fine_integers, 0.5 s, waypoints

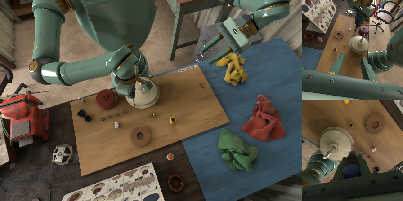R 485 -64 227, 1 0 -100, 82 -58 0, 29. L 502 237 359, -1 -71 -70, -100 1 0, 45. Base. Camera 770 -78 801, -36 13 -93, 34 94 0
48526,-6391,22662,-27901,-14414,-107,2876,50164,23735,35908,17459,-17612,7270,4529,0,0,0

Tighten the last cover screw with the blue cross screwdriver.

48274,-6340,22451,-22191,-22271,-186,1894,50124,23723,35925,17457,-17614,7272,4529,4,-1,1
